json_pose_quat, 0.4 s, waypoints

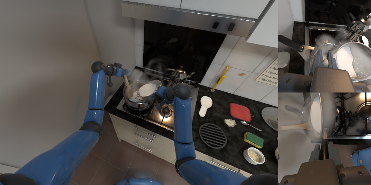R 555 -96 337, 48 38 -79, -29 -78 -55, 23. L 746 84 366, 57 -56 -60, -63 -77 12, 14. Base. Head 0 50. Camera 109 0 911, 64 0 -77, 0 -100 0
{"right": {"position": [0.555, -0.096, 0.337], "rotation": [0.254, -0.922, 0.214, -0.201], "gripper": 0.023}, "left": {"position": [0.746, 0.084, 0.366], "rotation": [0.201, 0.849, -0.276, 0.402], "gripper": 0.014}, "base": [0.000, 0.000, 0.000], "head": [0.001, 0.872]}

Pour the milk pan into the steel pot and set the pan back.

{"right": {"position": [0.574, -0.100, 0.338], "rotation": [0.182, -0.940, 0.138, -0.255], "gripper": 0.000}, "left": {"position": [0.744, 0.085, 0.367], "rotation": [0.202, 0.849, -0.276, 0.403], "gripper": 0.000}, "head": [0.004, 0.871]}
